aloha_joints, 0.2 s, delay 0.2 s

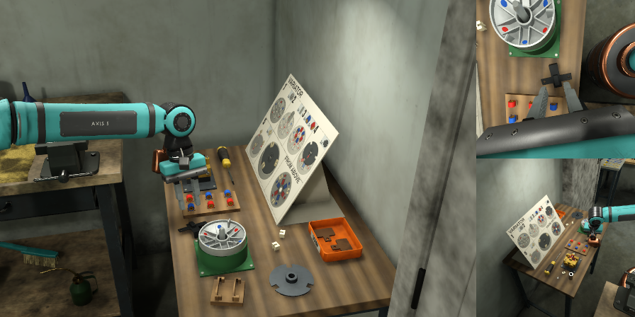R joints -32 -3 106 -15 78 -83, 567 246 77, 12 -22 -97, -88 -47 0, 32. Camera 748 -791 826, -4 86 -51, 100 4 -2
[-0.555, -0.049, 1.849, -0.265, 1.361, -1.449, 0.29]

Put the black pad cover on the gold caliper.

[-0.555, -0.043, 1.883, -0.270, 1.322, -1.438, 0.29]
